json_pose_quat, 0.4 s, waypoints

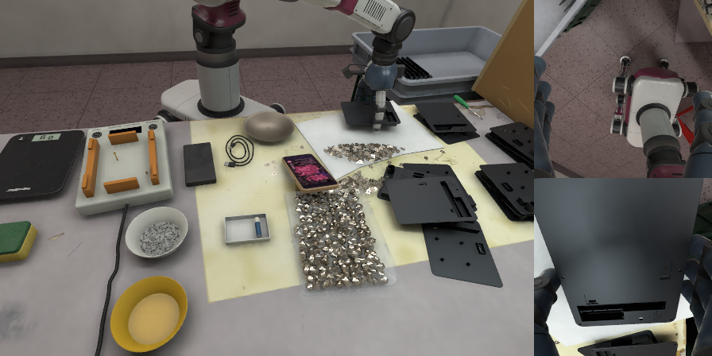R 633 -26 35, 6 6 -100, -57 82 2, 112, tips 0 -67 145, 23 62 147, 0 63 147, -23 62 147. L 500 209 323, 0 0 -100, 0 -100 0, 126, tips 0 76 145, 23 -74 147, 0 -74 147, -23 -74 147. Camera 787 -799 489, -38 59 -72, 82 57 4
{"right": {"position": [0.633, -0.026, 0.035], "rotation": [0.038, -0.298, 0.954, 0.022], "gripper": 0.112, "thumb": [0.000, -0.067, 0.145], "index": [0.023, 0.062, 0.147], "middle": [0.000, 0.063, 0.147], "ring": [-0.023, 0.062, 0.147]}, "left": {"position": [0.500, 0.209, 0.323], "rotation": [0.000, 1.000, 0.000, 0.000], "gripper": 0.126, "thumb": [0.000, 0.076, 0.145], "index": [0.023, -0.074, 0.147], "middle": [0.000, -0.074, 0.147], "ring": [-0.023, -0.074, 0.147]}}

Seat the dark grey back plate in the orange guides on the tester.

{"right": {"gripper": 0.108, "thumb": [0.000, -0.064, 0.146], "index": [0.023, 0.060, 0.147], "middle": [0.000, 0.062, 0.148], "ring": [-0.023, 0.062, 0.146]}, "left": {"position": [0.499, 0.210, 0.323]}}
